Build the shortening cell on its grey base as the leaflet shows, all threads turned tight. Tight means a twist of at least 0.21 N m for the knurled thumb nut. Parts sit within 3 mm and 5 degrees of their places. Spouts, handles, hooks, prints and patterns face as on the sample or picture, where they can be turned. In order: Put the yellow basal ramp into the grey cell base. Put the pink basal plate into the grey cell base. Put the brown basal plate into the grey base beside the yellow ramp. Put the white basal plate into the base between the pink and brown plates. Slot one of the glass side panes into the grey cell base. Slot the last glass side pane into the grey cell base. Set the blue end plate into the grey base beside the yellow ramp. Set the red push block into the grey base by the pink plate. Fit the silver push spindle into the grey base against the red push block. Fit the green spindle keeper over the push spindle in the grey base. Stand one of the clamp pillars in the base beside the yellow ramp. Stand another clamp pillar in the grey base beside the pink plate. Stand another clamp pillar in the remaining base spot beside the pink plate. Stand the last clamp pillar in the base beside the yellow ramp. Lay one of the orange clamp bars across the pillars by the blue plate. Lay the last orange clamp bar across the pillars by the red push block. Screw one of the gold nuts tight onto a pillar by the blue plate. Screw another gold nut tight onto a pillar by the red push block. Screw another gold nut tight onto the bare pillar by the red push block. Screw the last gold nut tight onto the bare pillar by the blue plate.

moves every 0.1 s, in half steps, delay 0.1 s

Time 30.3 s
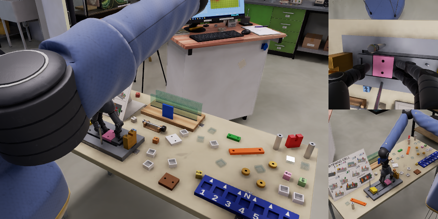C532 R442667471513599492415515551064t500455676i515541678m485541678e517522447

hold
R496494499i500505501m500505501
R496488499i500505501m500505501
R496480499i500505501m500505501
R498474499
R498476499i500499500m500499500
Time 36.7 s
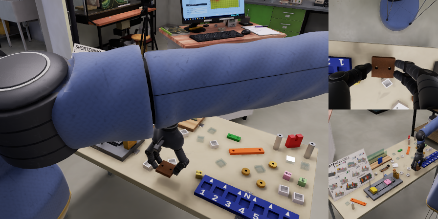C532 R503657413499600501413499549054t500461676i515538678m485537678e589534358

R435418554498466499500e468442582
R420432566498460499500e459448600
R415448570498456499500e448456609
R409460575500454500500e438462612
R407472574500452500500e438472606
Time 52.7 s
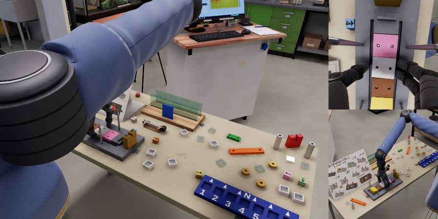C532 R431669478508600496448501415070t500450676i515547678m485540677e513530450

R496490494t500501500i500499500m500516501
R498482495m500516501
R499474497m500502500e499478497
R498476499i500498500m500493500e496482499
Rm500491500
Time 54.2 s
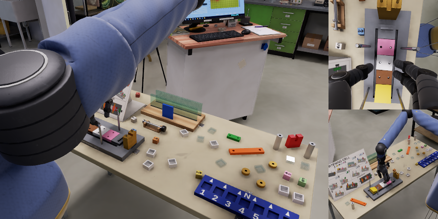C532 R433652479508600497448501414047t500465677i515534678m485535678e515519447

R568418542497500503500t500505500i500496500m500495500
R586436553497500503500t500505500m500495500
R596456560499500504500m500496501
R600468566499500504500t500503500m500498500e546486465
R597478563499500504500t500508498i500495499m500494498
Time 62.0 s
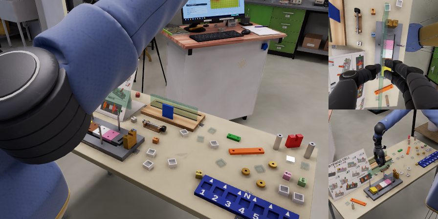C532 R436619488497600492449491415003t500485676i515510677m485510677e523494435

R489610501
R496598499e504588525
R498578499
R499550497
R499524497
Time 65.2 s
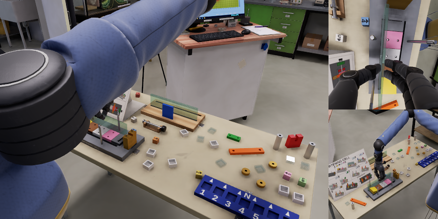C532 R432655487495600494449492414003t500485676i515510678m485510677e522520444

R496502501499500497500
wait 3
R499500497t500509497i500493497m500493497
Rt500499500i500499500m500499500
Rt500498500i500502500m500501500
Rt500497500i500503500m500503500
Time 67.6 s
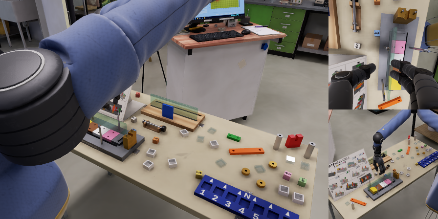C532 R445642493496600493448492415036t500470677i515528678m485529678e528511438

R615490552
R615494552
R617496553
R620498552e517504489
R620500552e511504493
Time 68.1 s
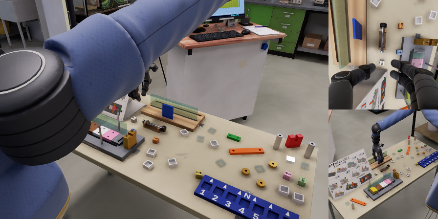C532 R477639508496600492449491415036t500470677i515528678m485529678e537509431

R612500551501500498500e504510499
R603504546e498514506
R586506538
R562512528
R537516517
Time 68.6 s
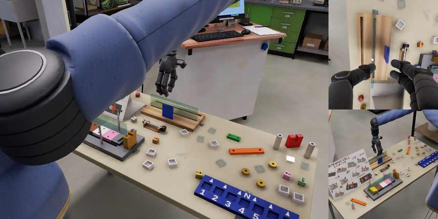C532 R508641521496600491449490415036t500470677i515528678m485529678e539511430

R516516508
R504510501
R498504499
hold
R497496497500500500500
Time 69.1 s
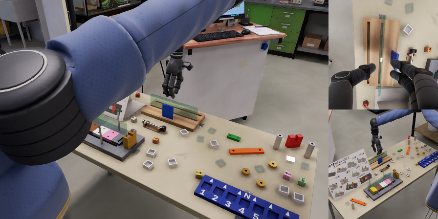C532 R514645524496600492449491415036t500470677i515528678m485529678e539514431

hold
R496500499t500505500i500496500m500496500
R496516499i500495500
R499532497t500505500m500496500
R499540497t500505500i500495500m500496500e504546508
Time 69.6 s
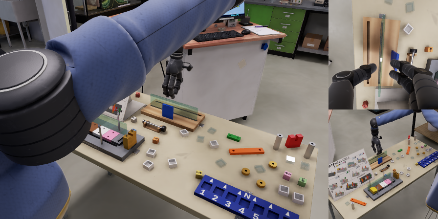C532 R513646524496600491449491415030t500473677i515526678m485526678e539515431

R499540497t500505500i500495500m500496500e506552506
R499532497t500505500i500495500m500496500e502542507
R496524499t500505500i500495500m500496500
R496510499t500505500i500495500m500496500
Rt500505500i500495500m500496500
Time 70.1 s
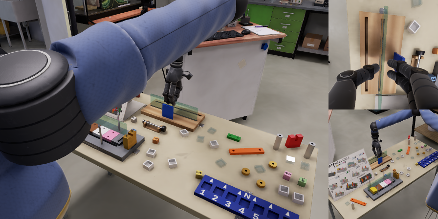C532 R514657524496600491449490415017t500480677i515519678m485521678e540524432

Rt500505500i500495500m500496500
Rt500505500i500495500m500496500
Rt500505500i500495500m500496500
Rt500500499i500500499m500496501
Rt500499499i500500499m500495500
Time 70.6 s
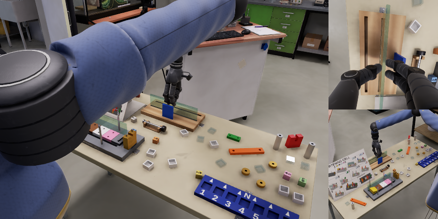C532 R514657524496600491449491415006t500486677i515514679m485515678e540524432

Rt500506498i500495498m500498499
Rt500515494i500489496m500494496
Rt500521491i500485494m500489494
Rt500520491i500483494m500486494
Ri500483493
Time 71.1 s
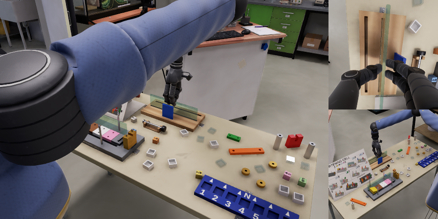C532 R514657524496600491449491415003t500488676i515513678m485514678e540524432

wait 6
R496484499
R497468497
R495440496
R494412492
R489390482
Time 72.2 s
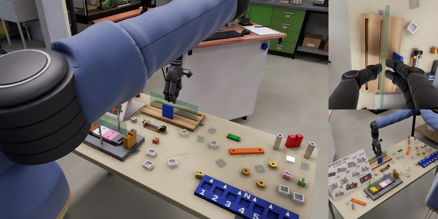C532 R514652523496600492448491415003t500488677i515513678m485513678e541521431

R483382469
R473390450e516440465
R461400434e523444457
R448422417e528456455
R437442407e526462456
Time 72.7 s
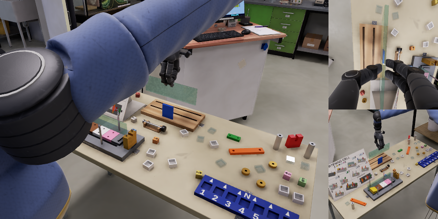C532 R508624513497600493449492415003t500488677i515513678m485513678e547504420

R425464405e510454465
R414478405497500503500e504464476
R401488411e505484487
R397496418e497500503
R391500429495500502500e485504518
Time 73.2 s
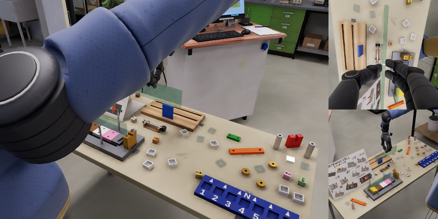C532 R487615488496600492449492415003t500488677i515513678m485513678e552493410

R383502439e474506531
R377504452e462508544
R375510464e452514555
R374522474e442520565
R377532483e434530570
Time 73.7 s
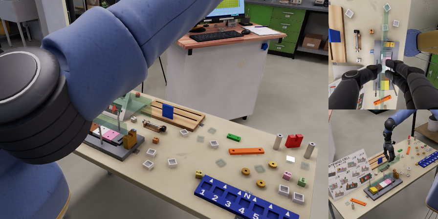C532 R457617473496600491449490415003t500488677i515513678m485513678e543493420

R382548492e431538572
R393562497e432548570
R411578501499500502500e440560564
R433586505499500502500
R461584502499500502500e479586537
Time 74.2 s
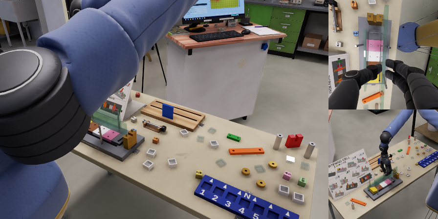C532 R427633471495599490449489415003t500488677i515513678m485513678e523504439

R481572500e497578522
R494548500e501548511
R496526499e498522506
R496508499
hold
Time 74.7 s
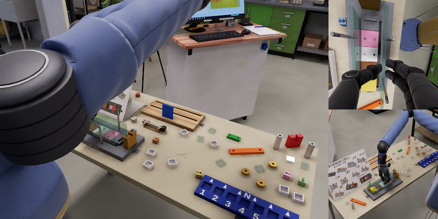C532 R422650471495599489449488415003t500488677i515513678m485513678e519519446

hold
hold
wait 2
R498496499
hold
Rt500518492i500483493
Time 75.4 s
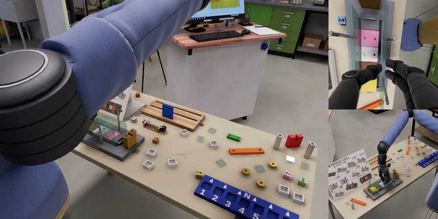C532 R422651471495599490449488415003t500488677i515513678m485513678e519519446

hold
hold
R500496500502502501500
R499498502506506502500
R501498503505504504500
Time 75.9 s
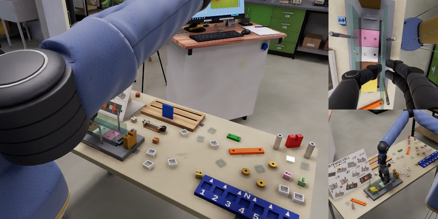C532 R422651472494599490448489415003t500487677i515512678m485513678e519519445

R501498503
R499500502
R498500499
R498500499
R500498500
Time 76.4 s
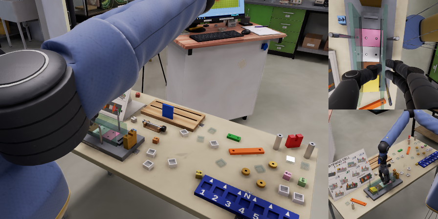C532 R422652473492599492447490416003t500487677i515512678m485513678e521521445

R501498498
R501498496
R501500496
R501502496
R499504497
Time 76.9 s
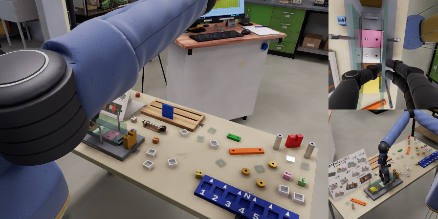C532 R423653472492599493447490416003t500487677i515512678m485513678e522521444

R494504498499500497500
R494504500498500495500
R493506502498500495500
hold
hold
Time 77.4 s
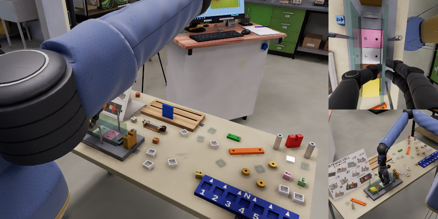C532 R423655473495599491447490416003t500487677i515512678m485513678e519522446

hold
R496500499t500514494i500487494m500490496
R496500499t500505498i500495498m500496498
Rt500499500i500501500m500501500
Rt500498500i500502500m500502500
Rt500497500i500503500m500503500
Rt500496500i500504500m500504500
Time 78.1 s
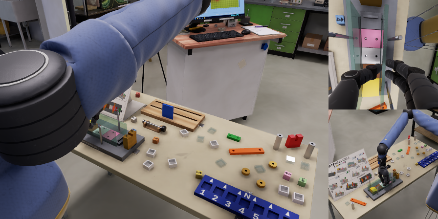C532 R423655473495599491447490416006t500486677i515514678m485515678e518522447

Rt500489499i500509500m500509500
Rt500491500i500507500m500506500
Rt500495500
Rt500499500
hold
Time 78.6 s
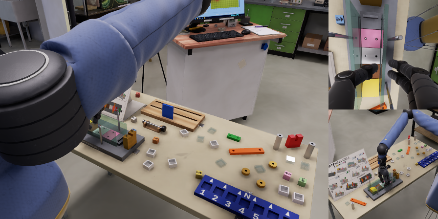C532 R423656473495599491447490416024t500476677i515522678m485522678e519523446

hold
R499488497t500494500i500506500m500506500
R502474501
R513454506
R530440512
R555438523e539456467
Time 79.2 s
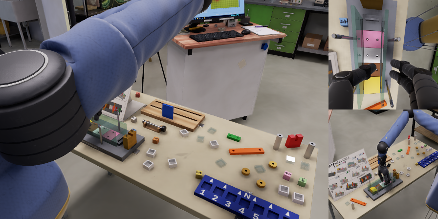C532 R424651473495599491447490416035t500470677i515528678m485528678e520519445

R577444535e548456459
R596454546e551466456
R606470549501498498500
R601482549
R596488548
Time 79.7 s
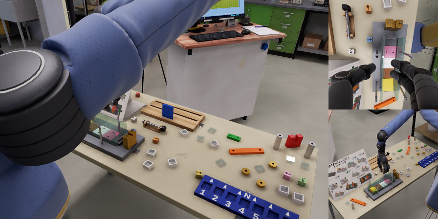C532 R447638484495599491447490416036t500470677i515528678m485528678e533509434

R588492541
R583496537e524496479
R586498540e518496483
R593500544501498498500
R598502546
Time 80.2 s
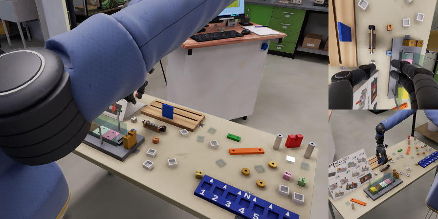C532 R473636496495599491448490415036t500470677i515528678m485528678e542507427

R606506549
R602512548503500499500
R589518541e504514501
R564522530
R542526521
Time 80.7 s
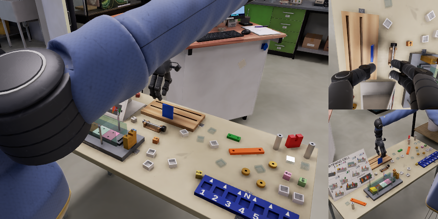C532 R500640509495599491448490415036t500470677i515528678m485528678e546510424

R518524508
R506516502
hold
hold
hold
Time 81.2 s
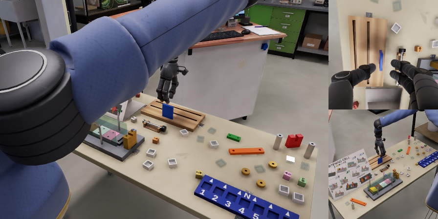C532 R507646512496600491448490415036t500470677i515528678m485528678e546513425

R496498499
hold
R496498499
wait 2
R496516499501498498500t500505500i500495500m500496500
R496534499i500494500m500495500
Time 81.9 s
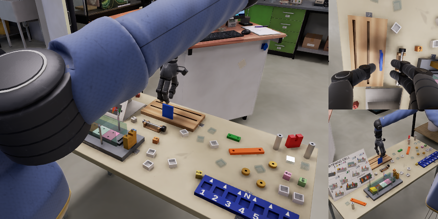C532 R507646512496600492448491415036t500470677i515528678m485528678e546513425

R498540499t500505500
R498538499t500505500i500494500m500495500
R497532497t500505500i500494500m500495500
R499522497t500505500i500494500m500495500
R498510499t500505500i500494500m500495500
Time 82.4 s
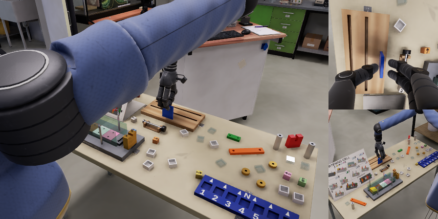C532 R507656512496600491449491414021t500478677i515520678m485522678e545520427

Rt500505500i500494500m500495500
Rt500505500i500494500m500495500
Rt500505500i500494500m500495500
Rt500505500i500494500m500495500
Rt500500499i500499499m500495500
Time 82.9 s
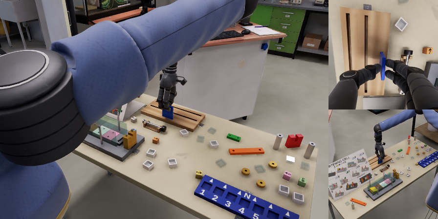C532 R507658512496600492449491414007t500484677i515513679m485515678e545521428

Rt500502499i500497499m500499500
Rt500510496i500492496m500495497
Rt500518493i500487495m500491496
Rt500521490i500483492m500486493
Rm500486494
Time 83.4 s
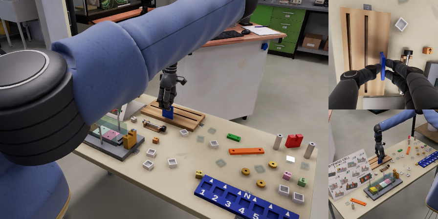C532 R507658512496600492449491414003t500486677i515512679m485512678e545521428

Rt500519491
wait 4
R499496497
hold
hold
hold
R497484497
R497468497
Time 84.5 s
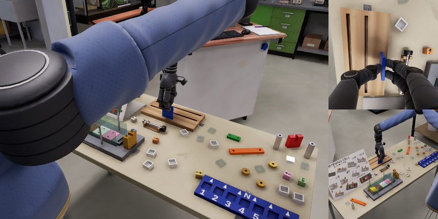C532 R507658512496600492449491414002t500487676i515511678m485512678e545521427

R491442497500504500500e498470495
R480420495500508500500e493458496
R462402493500514500500e494456494
R444398491497522501500e491460495
R419408489497532501500e487468500
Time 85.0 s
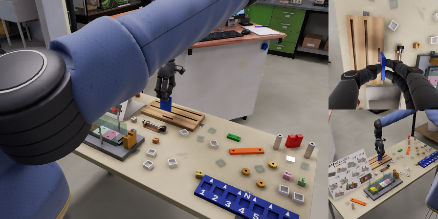C532 R503641511496600493444492418002t500487676i515511678m485512678e546511424

R400420485497540501500e483476507
R386440482498546499500
R376454481499550502500
R374472480499552502500e474510527
R371480481499554502500e455486531
